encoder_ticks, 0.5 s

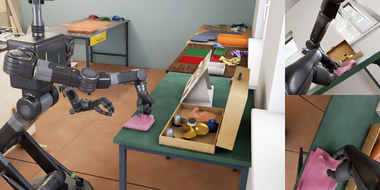R joints 75 -18 -81 39 -129 83 166, 530 91 833, 3 -66 -75, 41 69 -60, 15, tips 15 32 124, 24 62 126, 6 62 126, -10 41 65, -22 40 58. L joints -16 24 -43 118 77 41 -76, 359 76 836, 87 -12 -47, -47 7 -88, 6, tips 15 -37 124, 23 -57 125, 6 -58 126, -10 -41 66, -21 -39 60. Torso joints 283. Base. Camera 942 -1416 1556, -24 90 -36, 96 27 2
2903,1838,1128,2494,582,2996,3942,15,15,32,124,24,62,126,6,62,126,-10,41,65,-22,40,58,1864,2317,1561,3387,2928,2514,1178,6,15,-37,124,23,-57,125,6,-58,126,-10,-41,66,-21,-39,60,283,0,0,2048

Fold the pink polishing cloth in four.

2951,1896,1119,2556,742,2925,3913,15,15,32,124,24,62,126,6,63,126,-10,40,66,-21,39,60,1863,2317,1561,3389,2930,2512,1175,6,15,-36,124,24,-58,125,6,-58,126,-10,-41,67,-21,-39,59,282,0,0,2048
